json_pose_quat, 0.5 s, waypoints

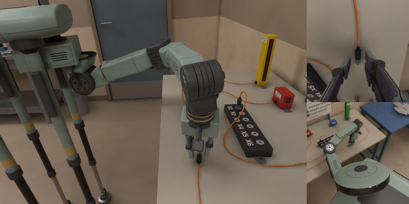R 537 -469 49, 13 23 -97, -88 48 0, 29. Base. Camera 345 -847 437, 17 86 -48, 97 -24 -9
{"arm": {"position": [0.537, -0.469, 0.049], "rotation": [0.113, -0.504, 0.854, 0.066], "gripper": 0.029}, "base": [0.000, 0.000, 0.000]}

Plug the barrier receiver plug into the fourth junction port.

{"arm": {"position": [0.537, -0.469, 0.024], "rotation": [0.112, -0.504, 0.854, 0.065]}}
